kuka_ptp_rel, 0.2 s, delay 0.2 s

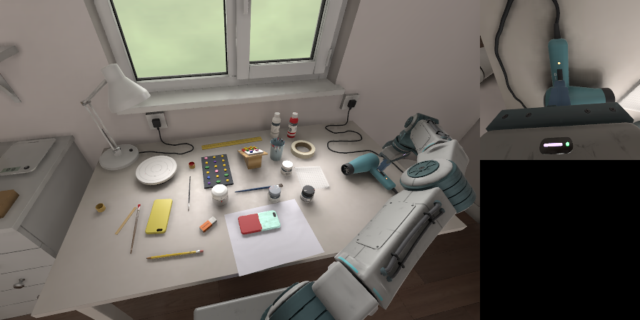R joints 69 67 43 46 -33 73 -53, 504 -556 811, 15 4 -99, -22 98 0, 0. Torso joints 404. Base. Head -11 42. Camera 4 135 1421, 73 -14 -67, -20 -98 0

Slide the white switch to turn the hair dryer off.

PTP_REL {A1 0.10, A2 -0.09, A3 0.01, A4 0.22, A5 0.01, A6 -0.09, A7 0.03}
